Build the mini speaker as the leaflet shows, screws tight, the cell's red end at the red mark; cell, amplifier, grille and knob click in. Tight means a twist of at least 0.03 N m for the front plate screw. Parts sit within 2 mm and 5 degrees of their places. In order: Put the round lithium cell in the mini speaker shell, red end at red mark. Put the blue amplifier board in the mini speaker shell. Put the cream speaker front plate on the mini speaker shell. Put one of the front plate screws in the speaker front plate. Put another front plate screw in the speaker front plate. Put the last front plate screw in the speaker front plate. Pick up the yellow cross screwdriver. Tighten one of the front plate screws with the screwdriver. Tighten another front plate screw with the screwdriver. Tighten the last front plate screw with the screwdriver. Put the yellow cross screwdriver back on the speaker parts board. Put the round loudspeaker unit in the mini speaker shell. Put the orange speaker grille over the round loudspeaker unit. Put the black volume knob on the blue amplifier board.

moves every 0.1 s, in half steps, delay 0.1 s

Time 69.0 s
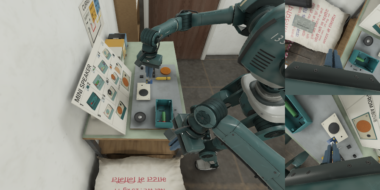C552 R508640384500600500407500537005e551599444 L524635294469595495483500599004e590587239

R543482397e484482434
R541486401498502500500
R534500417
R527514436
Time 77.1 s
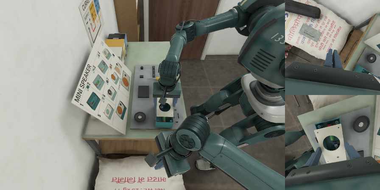C552 R524648347502600500400502505073e549598417 L510635279467594491473500596004e589588240

R501522482
R501522492500502502500
R500518498
R500514500
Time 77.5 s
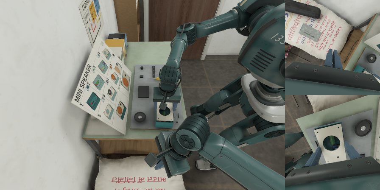C552 R524653343500600500400500505073e550600414 L510635279467594491473500596004e589588240

hold
hold
R500502500
hold
R500502500500500500511
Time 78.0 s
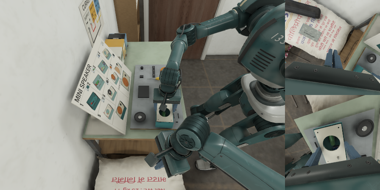C552 R524654343500600500400500505073e550600414 L510635279467594491473500596004e589588240

hold
hold
hold
R500496500
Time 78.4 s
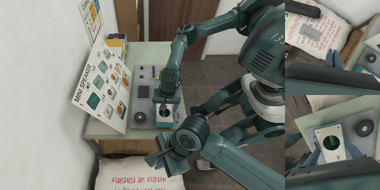C552 R524654343500600500400500505084e550601414 L510635279467594491473500596004e589588240

R499482504500502500500
R498466513500512500460
R495458543498538502460
R491458575495562507460e498504580
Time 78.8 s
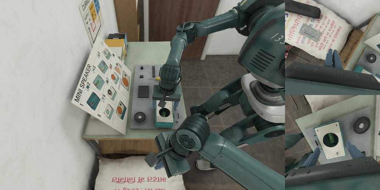C552 R523648347499600500402500518074e549598418 L510635279467594491473500596004e589588240

R486470594488578514460
R485482598483584521460
R483492600479584522460
R484496602477586518500
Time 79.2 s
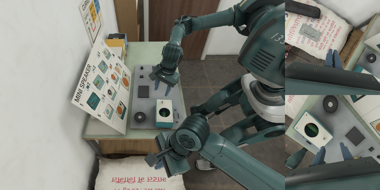C552 R520644365486599493424494565043e550601436 L510635279467594491473500596004e589588240

R487498608479590506500
R491500611484592489500
R495506611492590475500
R498512604498586468500
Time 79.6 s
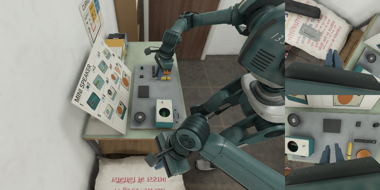C552 R517644391483598493489505599016e560606460 L510635279467594491473500596004e590588240

R499526598503582469500
R498540594504576475500
R497552574503558485500
R498556549501538494500
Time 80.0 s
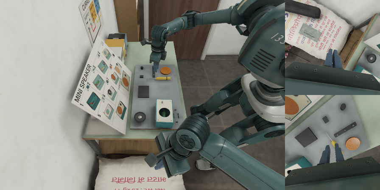C552 R516650409499600499539501592016e564607465 L510635279467594491473500596004e590588240

R498548523502520500500
R498536511502510500500
R498520502
hold
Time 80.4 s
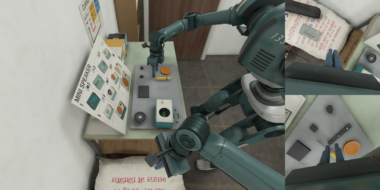C552 R516659414501600500552500586016e567611468 L510635279467594491473500596004e590588240

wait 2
R500512498
R500526498
R500530498
R500524498
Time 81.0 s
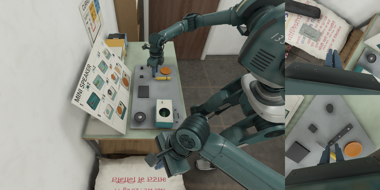C552 R515662414501600500551499586016e568612467 L510635279467594491473500596004e589588240

R500512500
R500504500500500500484
hold
R500500500
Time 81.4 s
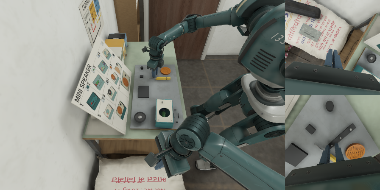C552 R515665413501600500551499586016e568614467 L510635279467594491473500596004e589588240

hold
hold
hold
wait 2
R500498500
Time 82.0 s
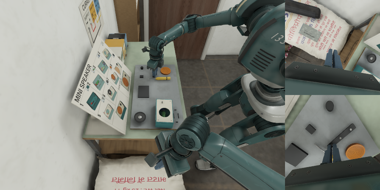C552 R515665413501600500551500586004e568614467 L510635279467594491473500596004e589588240

R500490500
R500480498
R501470494
R503462485
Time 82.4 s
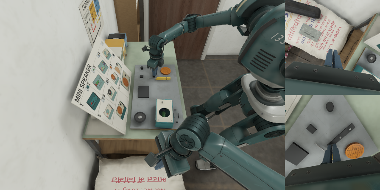C552 R515663413500600500551500586004e568613467 L510635279467594491473500596004e589588240

R507452460
R511446433500502500500
R514452406e458482448
R518460385500502500500e450468438
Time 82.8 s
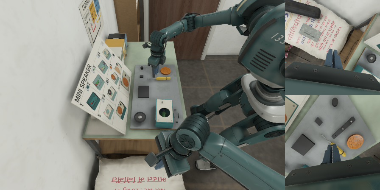C552 R517653405500600500552500585004e564610463 L510635279467594491473500596004e589588240

R519474377e451466427
R521484375498502500500e456478414
R521490375498504500500e467494404
R521490377
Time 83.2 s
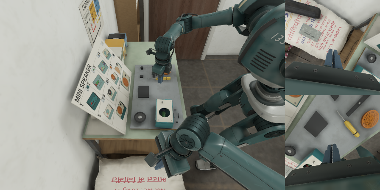C552 R522647377500600500553500585004e552604442 L510635279467594491473500596004e589588240

R521490375500502500500
R520492373500502500500
R521494375498504500500
R519498379
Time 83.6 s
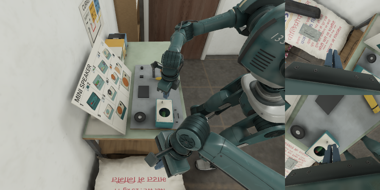C552 R527645354501600501555499584004e550603424 L510635279467594491473500596004e589588240

R516506398
R512514419500502502500
R505524450
R502528477
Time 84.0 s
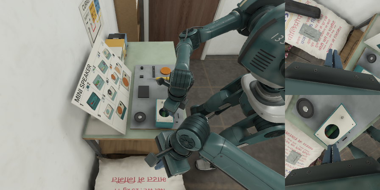C552 R531646331500600500557499583004e553601403 L510635279467594491473500596004e589588240

R501520494
hold
hold
hold
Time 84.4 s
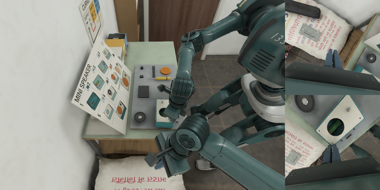C552 R532650328500600500557500582004e554602400 L510635279467594491473500596004e589588240

hold
R500502502
R503506504
R503508504498500500500
R500510500
R500510500
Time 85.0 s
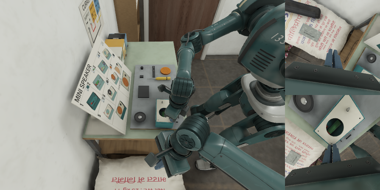C552 R532651329500600499557501582004e554603401 L510635279467594491473500596004e589588240

R500508500
R500504500
R500502500
R500502500
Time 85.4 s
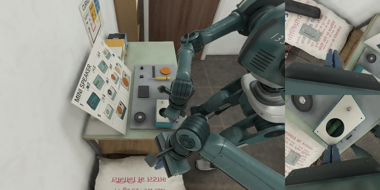C552 R532653329500600499557501582004e554603401 L510635279467594491473500596004e589588240

hold
R500504500
R500506500
R500506500
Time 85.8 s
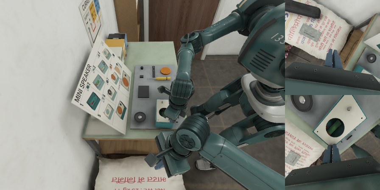C552 R532653329500600499557501582004e554604401 L510635279467594491473500596004e589588240

hold
hold
R500500500500500500510
hold
hold
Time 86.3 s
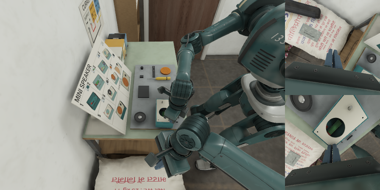C552 R532654329500600499557501582012e554604401 L510635279467594491473500596004e589588240

hold
R499494506
R498480514
R494474538500504500500
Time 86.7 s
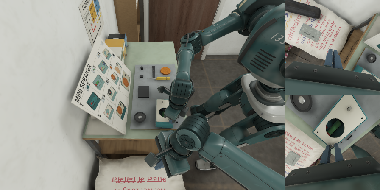C552 R532652330500600499557501582014e554603402 L510635279467594491473500596004e589588240

R490478569500508500500
R482484597499508504500
R479486611494510513500e494516617
R478490616491510520500e506520629
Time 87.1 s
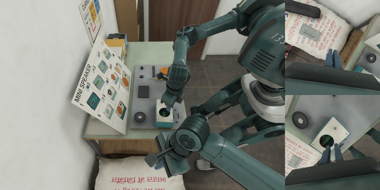C552 R529648345497600498561503579014e551604415 L510635279467594491473500596004e590588240

R477492614488510524500
R477496614488510524500
R478496616491510518500
R482500617497510505500
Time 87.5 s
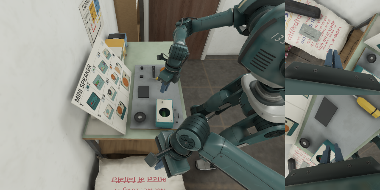C552 R523647370479597490565521573014e554607443 L510635279467594491473500596004e590587240

R484502619503510491500
R487504620507510481500
R489508622509510472500
R491516619511510472500
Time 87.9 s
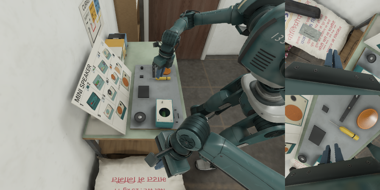C552 R519647395486599493571515569014e562606463 L510635279467594491473500596004e590587240

R489524612509510480500
R490532593506508489500
R490536573503506495500
R494538548502504498500
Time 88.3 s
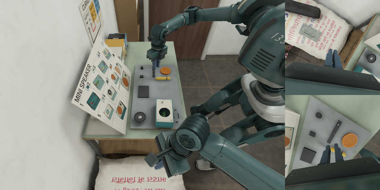C552 R516654419499600499577501564014e569605473 L510635279467594491473500596004e590587240

R496534525
R497524509
R498510502
hold
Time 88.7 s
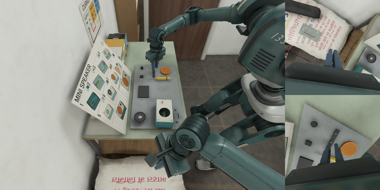C552 R516659422500600500577500563014e570606474 L510635279467594491473500596004e590587240

hold
R500514498
R497528496500500498500
R497530496
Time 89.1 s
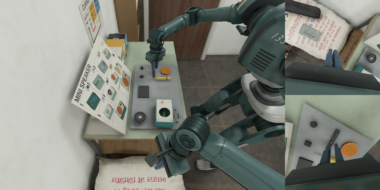C552 R515662422500600500577500563014e570607474 L510635279467594491473500596004e589587240

R498524498
R500514500
R500506502500500500486
hold
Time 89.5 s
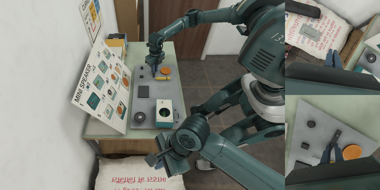C552 R515665422500600500577500563014e570608473 L510635279467594491473500596004e589587240

hold
hold
R500498500
R500490500
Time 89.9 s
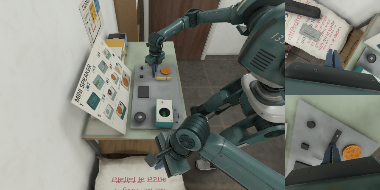C552 R515665422501600500577500563004e570608473 L510635279467594491473500596004e589587240

R500480498
R499474492
R499472484
R501476457500502500500
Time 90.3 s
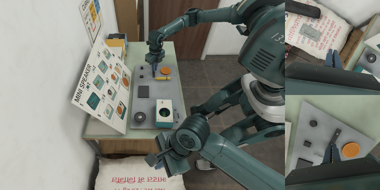C552 R515661421500600500577500563004e570607473 L510635279467594491473500596004e589587240

R499482427500504500500
R499482403502504500500
R497480389500504500500
R498478385500506500500
